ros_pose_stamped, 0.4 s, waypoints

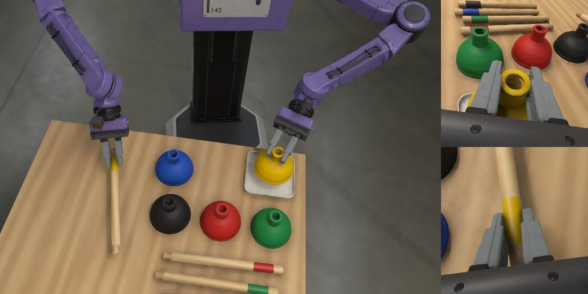R 527 -362 51, 63 4 -77, 7 -100 0, 21. L 572 70 124, 78 -53 -34, -56 -83 -1, 31. Camera 1111 -182 990, -55 10 -83, 9 99 6
right_pose: {position: {x: 0.5270, y: -0.3618, z: 0.0510}, orientation: {x: -0.941, y: -0.033, z: -0.337, w: 0.011}}
right_gripper: {position: 0.0206}
left_pose: {position: {x: 0.5720, y: 0.0700, z: 0.1240}, orientation: {x: 0.782, y: -0.244, z: 0.549, w: 0.167}}
left_gripper: {position: 0.0312}

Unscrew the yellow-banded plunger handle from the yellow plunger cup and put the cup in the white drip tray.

right_pose: {position: {x: 0.5266, y: -0.3618, z: 0.0207}, orientation: {x: -0.941, y: -0.033, z: -0.337, w: 0.011}}
right_gripper: {position: 0.0000}
left_pose: {position: {x: 0.5718, y: 0.0708, z: 0.1238}, orientation: {x: 0.782, y: -0.243, z: 0.549, w: 0.167}}
left_gripper: {position: 0.0000}
